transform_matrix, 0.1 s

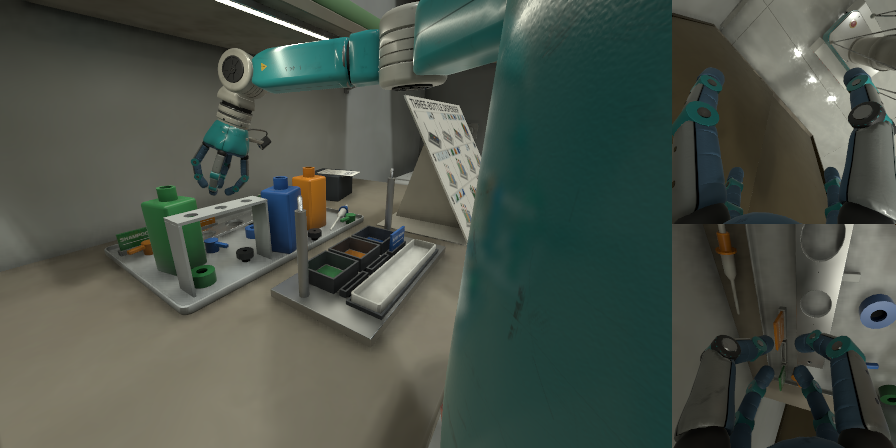R 605 -425 97, 31 20 -93, -63 77 -4, 31, tips 0 -22 123, 23 0 123, 0 23 123, -23 0 123. L 358 397 277, 0 0 -100, 0 -100 0, 126, tips 0 73 123, 73 0 123, 0 -73 123, -73 0 123. Base. Head -60 20. Camera 124 -80 218, 47 -81 -35, -86 -51 0
right matrix: -0.708 -0.634 0.312 0.605 -0.602 0.772 0.202 -0.425 -0.369 -0.045 -0.928 0.097; gripper: 0.031; thumb: 0.000 -0.022 0.123; index: 0.023 0.000 0.123; middle: 0.000 0.023 0.123; ring: -0.023 0.000 0.123
left matrix: 1.000 0.000 0.000 0.358 0.000 -1.000 0.000 0.397 0.000 0.000 -1.000 0.277; gripper: 0.126; thumb: 0.000 0.073 0.123; index: 0.073 0.000 0.123; middle: 0.000 -0.073 0.123; ring: -0.073 0.000 0.123
base: 0.000 0.000 0.000
head: -1.039 0.357

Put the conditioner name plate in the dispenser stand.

right matrix: -0.725 -0.638 0.260 0.631 -0.605 0.770 0.201 -0.415 -0.329 -0.012 -0.944 0.080; gripper: 0.032
left matrix: 1.000 0.000 -0.001 0.358 0.000 -1.000 0.000 0.397 -0.001 0.000 -1.000 0.277
